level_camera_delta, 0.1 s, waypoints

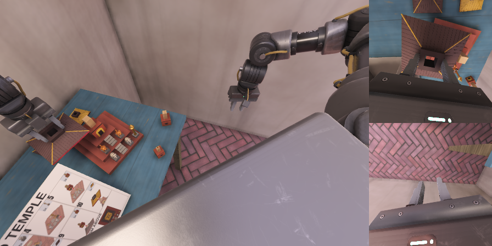R 237 592 448, 0 100 0, -100 0 -1, 31. L -458 495 271, 0 100 0, 54 0 84, 52. Base. Camera 716, 0 85 53, 100 0 0

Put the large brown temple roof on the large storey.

R501500499500498500500 L539500558500500500490 B500500500
